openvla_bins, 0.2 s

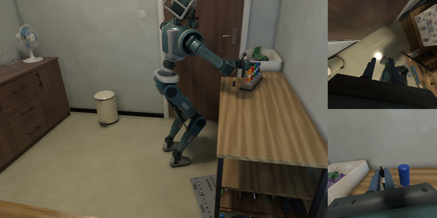R 725 -345 1835, 100 -3 9, 9 45 -89, 12. L 277 -704 2272, 12 86 49, 58 34 -74, 36. Base. Camera 1486, -5 -89 -45

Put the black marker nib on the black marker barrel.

128 128 128 128 128 128 70 128 128 128 128 128 128 84 128 128 128
